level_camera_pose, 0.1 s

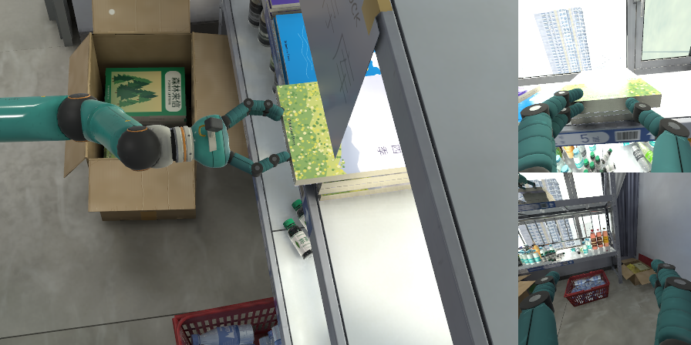R -632 1604 129, 100 7 -1, -2 8 -100, 126, tips 0 -75 146, 12 74 147, -12 74 147. L 122 1198 653, 98 5 17, 16 15 -97, 60, tips 0 39 146, 12 -38 147, -12 -38 146. Base. Camera 2372, 7 90 44, 100 -8 0
R342901282600507499498508400126t500500500i500500500m500500500 L530799413598505517516515403060t500500500i500500500m500500500 B500500500

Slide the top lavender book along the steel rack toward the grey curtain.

L536799414598505517516515402060i500499500m500499500
